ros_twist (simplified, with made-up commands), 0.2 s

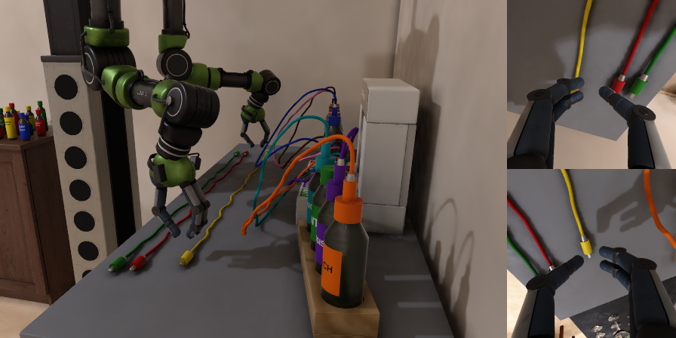R 262 -403 70, 19 -11 -97, 95 -24 22, 22, tips 0 -20 145, 12 19 146, -12 19 146. L 303 398 54, 12 11 -99, -99 -5 -13, 21, tips 0 20 146, 12 -19 147, -12 -19 147. Base. Camera 483 -1061 396, -13 95 -29, 99 13 0

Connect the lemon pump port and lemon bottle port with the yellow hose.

right_twist: {linear: {x: 0.005, y: 0.001, z: -0.036}, angular: {x: -0.04, y: 0.22, z: 0.32}}
right_gripper: {position: 0.022}
right_thumb: {thumb_x: 0.000, thumb_y: 0.000, thumb_z: 0.000}
right_index: {index_x: 0.000, index_y: 0.000, index_z: 0.000}
right_middle: {middle_x: 0.000, middle_y: 0.000, middle_z: 0.000}
left_twist: {linear: {x: 0.079, y: 0.068, z: -0.005}, angular: {x: -0.01, y: -0.01, z: -0.36}}
left_gripper: {position: 0.022}
left_thumb: {thumb_x: 0.000, thumb_y: 0.000, thumb_z: 0.000}
left_index: {index_x: 0.000, index_y: 0.000, index_z: 0.000}
left_middle: {middle_x: 0.000, middle_y: 0.000, middle_z: 0.000}
cmd_vel: {linear: {x: 0.000, y: 0.000}, angular: {z: 0.00}}
